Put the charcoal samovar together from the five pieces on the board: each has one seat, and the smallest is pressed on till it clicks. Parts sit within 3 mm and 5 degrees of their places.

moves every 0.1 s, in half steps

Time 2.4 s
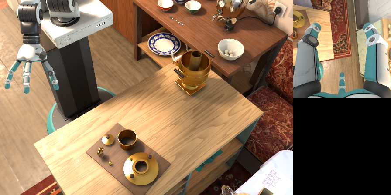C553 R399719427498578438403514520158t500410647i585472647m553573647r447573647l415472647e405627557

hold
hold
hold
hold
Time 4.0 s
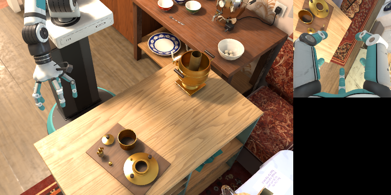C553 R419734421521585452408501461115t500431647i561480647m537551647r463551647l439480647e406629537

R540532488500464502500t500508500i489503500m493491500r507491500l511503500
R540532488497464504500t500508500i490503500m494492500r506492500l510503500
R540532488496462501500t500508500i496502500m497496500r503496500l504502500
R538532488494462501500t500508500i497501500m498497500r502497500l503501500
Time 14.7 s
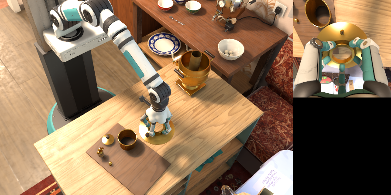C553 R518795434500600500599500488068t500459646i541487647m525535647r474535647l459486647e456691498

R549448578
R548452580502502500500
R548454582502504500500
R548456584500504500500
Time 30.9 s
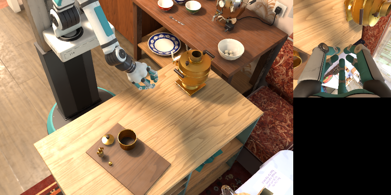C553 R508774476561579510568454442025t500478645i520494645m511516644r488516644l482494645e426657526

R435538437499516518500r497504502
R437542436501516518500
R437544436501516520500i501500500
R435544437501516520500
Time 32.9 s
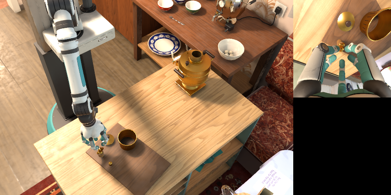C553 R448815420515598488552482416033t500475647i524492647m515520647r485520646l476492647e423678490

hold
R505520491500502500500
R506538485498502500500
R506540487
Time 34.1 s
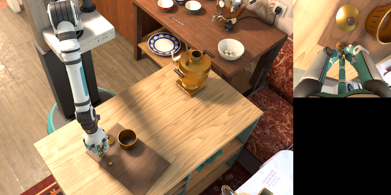C553 R450826417515598488550482416015t500487647i520494647m510513647r490513647l484495647e425686484

Rt500505500m497495500r502497500l501500500
Rt500506499m496495499r500500499l500500499
Rt500501499m496495499r499500499
Rm496495501
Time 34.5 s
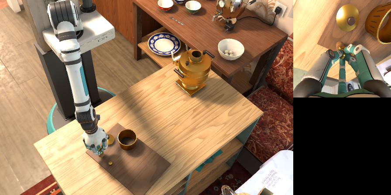C553 R449826417514598488550482416008t500491648i520494647m506508647r491514647l485495647e425686484

Rt500505497i496501498m498497497r503494497l506502497
Rt500509496i491503496m495493494r507490495l511504495
Rt500512494i486504493m492489490r509487492l515505492
Rt500510495i488503494m493490492r507489494l511504494
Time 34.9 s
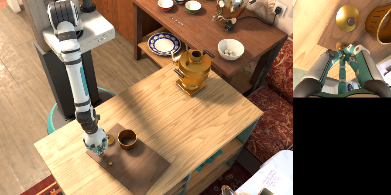C553 R450826417515598488550482416005t500492647i519495646m505508647r493512646l488495646e425686484

Rt500510494i487503493m493489491r506488493l512505493
Rt500509495i489502495m493490492r505489494l511504494
R502500498t500511494i488503494m492488491r506488493l513505493
R503486496l513505492
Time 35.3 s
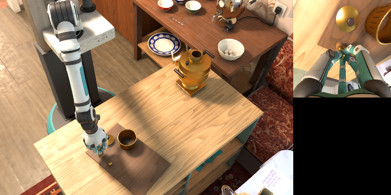C553 R450826417515598488550482416005t500492647i518495645m506507646r494512646l489495646e425686484

R505470497r505488493
R504456499l512505492
R502450500
R502456500i493501497r504488493
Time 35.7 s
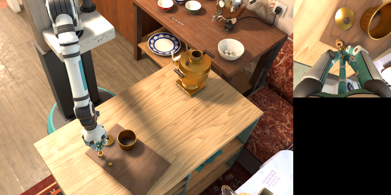C553 R450816417515598487551482416004t500492647i515496644m505507646r494511646l489496646e424680488

R502466498t500508496i499500500m494492494r502491496l508504495
R504482499t500508495
Rr501491496l509504495
Rl509504494
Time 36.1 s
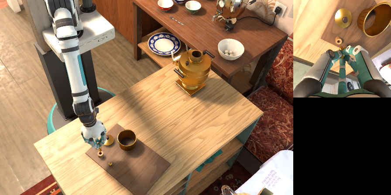C553 R450812417514598487550482416004t500491647i515495645m505507646r493511646l488495646e423678491

hold
R506502503
R522498526
R540492553498502500500
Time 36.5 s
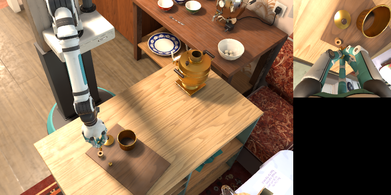C553 R451811420515598488550482416004t500491647i515495645m505507646r493511646l488495646e424677492

R551488573496504497500
R556488582i499500500r501491496l510505494
R558488582498502498500
R560488582498502498500t500509495m493492493r501490495l511506493
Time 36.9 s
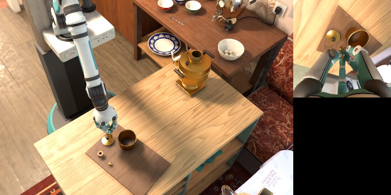C553 R463808437516598485548479415004t500491647i515495645m505507646r493511646l488495646e428669503

R560486584498504498500
R560486584498504498500t499510494m493491493
R558488582498502498500
R560488582499502496500t499510494i498500499r502489495l512506492
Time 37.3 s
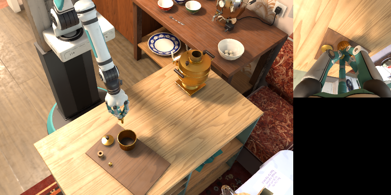C553 R476804456517597482546476414004t500492647i515495645m505507646r493511646l488495646e432663515

R560488582t499511494i497500499m492490493
R560490582498504498500i496500499m492489492r503488494l514507491
R560490584498504498500t499512493
R560490584498502498500t499512493m492489491
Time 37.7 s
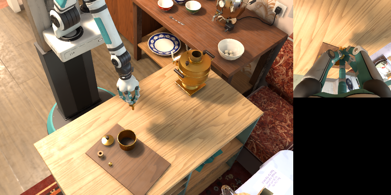C553 R488801474518596480543474414004t500492647i515495645m505507646r493511646l489495646e435660525

R560492582499502496500t499512493
R560492582501504496500
R560494584500504498500
R560494584498502498500
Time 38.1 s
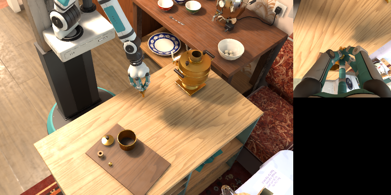C553 R501799493520596478540472413004t500492647i515495645m505507646r493511646l489495646e438659534

R560494584498502498500
R560494582499504496500
R560496582t499512493i498500499r502487494l514508490
R560496584498502498500
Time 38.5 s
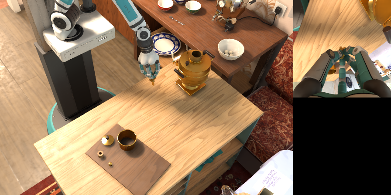C553 R514797512521595476538469413004t500492647i515495645m505507646r493511646l489495646e442659542

R560496584498504498500
R560498582498504498500
R560498582498502498500
R562498584499502496500
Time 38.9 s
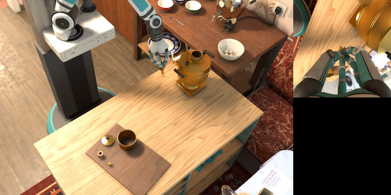C553 R526796531522594473535466412004t500492647i515495645m505507646r493511646l489495646e448662550

R562498584499502496500
R560498584498502498500
R560498584498502498500
R558500582498504498500t499512493m492490492l515508490
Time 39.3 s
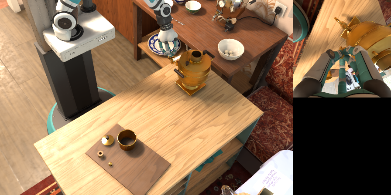C553 R539794550524593471532464412004t500492647i515495645m505507646r493511646l489495646e455666558

R550508569t499512493
R539518551500500498500t499512493
R522528528500500498500t499512493
R509532507t499512493
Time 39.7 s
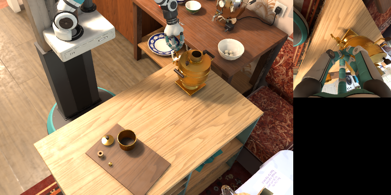C553 R547797562524592470530463412004t500492647i515495645m505507646r493511646l489495646e461671564

R504522499t499512492
R502510498t499512492l515508489
Rt499512492
Rt499512493
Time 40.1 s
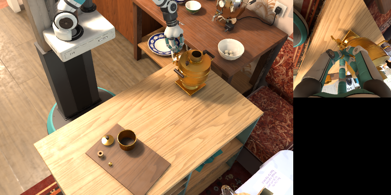C553 R547800562525592470530463412004t500492647i515495645m505507646r493511646l489495645e462672564

R504504501t499512493
R504516501t499512493
R506528503t498512493
R506528503t498512493
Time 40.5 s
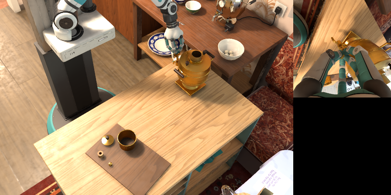C553 R547803562525592470530463412004t500492647i515495645m505507646r493511646l489495645e464674564

R504520501t498512493
R503518496t498512493
R505518495t498512493
R507516491t498512493
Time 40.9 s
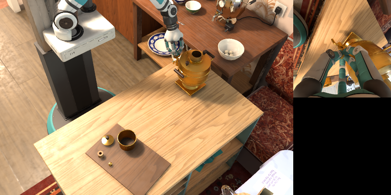C553 R548807561525592470530463412004t500492647i515495645m505507646r493511646l489495645e466676565

R510514487t498512493
R508514485t498512493
R509520483t498512493
R509524483t498512493m491489491r502486493l512505493
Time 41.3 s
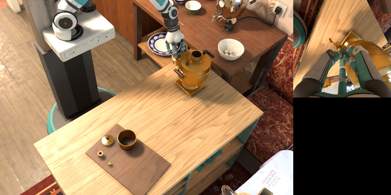C553 R550807559525592470530463412005t500493646i515495644m505508647r493512647l489495645e467677563

R509524483t498512493
R504522486t500510494i498501500m490487489r502484491
R503514492i497501500r502484492l512508492
Rt500510494i498501500m490486489
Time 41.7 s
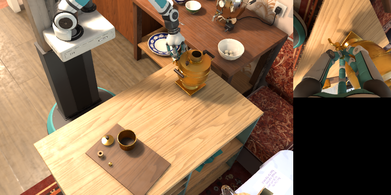C553 R550810558525592471530464412005t500492647i515495644m505509647r492512647l489493646e469678563

Rl512510492
R503506496498500502500t500508496m493489492r504489494l509507494
R503504496t500503499i499500500m498496498r501496498l503503498
Rt500499500i501500500m501500500r500501500l499500500
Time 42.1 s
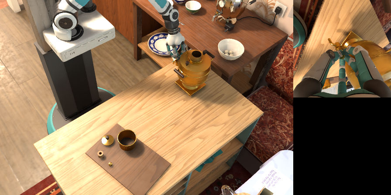C553 R550810558525592471531464412007t500492647i515495644m505510647r492512647l488493646e469678563

Rm500501500
R503504496t500499499m500501499r499500499
Ri502499500m500500499r499500499l500499499
Rt500498499i504499500m502502499r498502499l498499499
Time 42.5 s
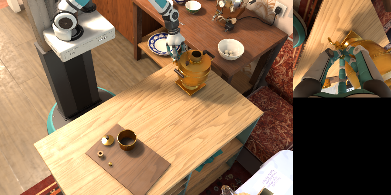C553 R550810557524592470531463412010t500490647i516495644m506511647r491514647l486493646e469678563

Rt500493500i510497502m505506500r496505500l494499500
Rt500489500i512496502m507508500r495506500l492499501
Ri509497502m505506500r497503500l493500501
Ri504498501m503503500r499500500l497501501
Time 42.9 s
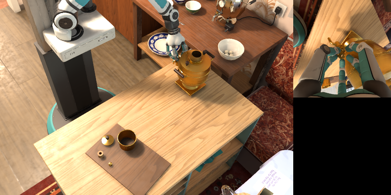C553 R550810557524592470531463412027t500479647i527492646m512517646r487519647l479492647e469678563

Ri500500501m501500500l500501500
hold
Ri498501501
Ri497501500
Ri497501500
Ri497501500
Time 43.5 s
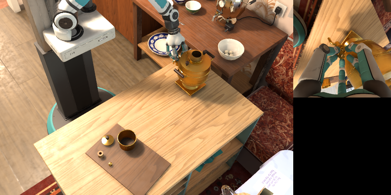C553 R550810557524592470531463412027t500478647i525492647m512517646r487518647l479493647e469678563

Ri497501500
Rt500502500m500499500r501498500l501501500
Rt500505500i496501500m498496500r503496500l505502500
R504506501t500505500i495501500r503496500
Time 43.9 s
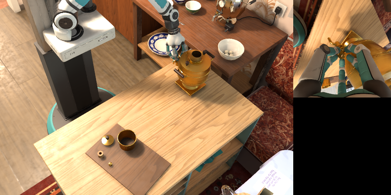C553 R550810557524592470531463412024t500480647i522493647m512516646r488516647l480494647e469678563

Rt500505500i495502500m497496500r504495500l505502500
Rt500505500i494502500m497496500r504495500l505502500
Rt500505500i499500499m497496500r501499499l501500500
Rt500505500i499500499m497496500
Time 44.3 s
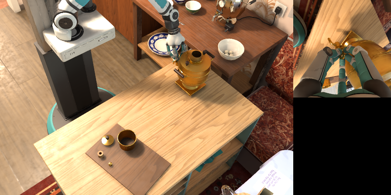C553 R550810557524592470531463412014t500487647i518494648m509512647r491514648l484494648e469678563

Rt500505500m497496500
Rt500505500m497496500
R502500498t500506500m496495500
R502498498t500503498i494502497m497496497r503494497l506503497
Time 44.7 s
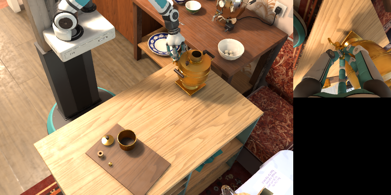C553 R550810557524592470531463412009t500491648i518494647m507509648r490515647l484494647e469678563

R502498498500496500500t500506494i490504494m494491492r507490494l511505494
R504500499500490500500t500507494i490503495
R504502499500488500500m494491493
R502502498500490500500t500507496i491504496m494490493r505491495l509507495
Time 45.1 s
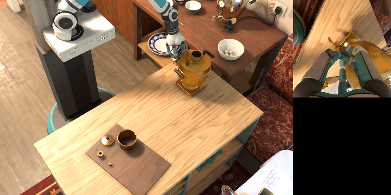C553 R550809557526592472536463414006t500492646i515495645m506508646r493513646l487494646e468677562

R502504498t500508495i490504495m493489492r505489494l510507494
R504508499t500509495m493488491r505489493l510508493
R504508499498500502500
Rt500506496i493503496m495491493r504491495l507506495
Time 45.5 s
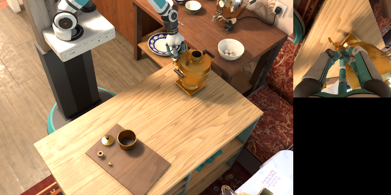C553 R550810558527592472538463415006t500492646i515495645m506508646r493512646l488494646e468677562

R503506496t500502499i497501499m498497498r501497499l503502499
R503504496t500499500i501500500m500501500r499500500l499500500
Rr499500500
Rt500499500i501499500m501500500r499501500l499500500
